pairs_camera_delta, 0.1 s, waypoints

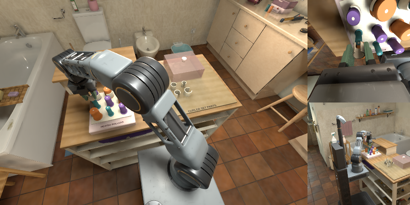R -300 -34 604, 0 58 82, 97 -20 14, 28. Base. Camera 620, 0 -57 -82

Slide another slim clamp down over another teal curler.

position x=+0 y=+7 z=+9 rotation rx=+0.0 ry=-0.1 rz=+0.8 grip=-27 | base forward=+0 left=+0 turn_left=+0.0
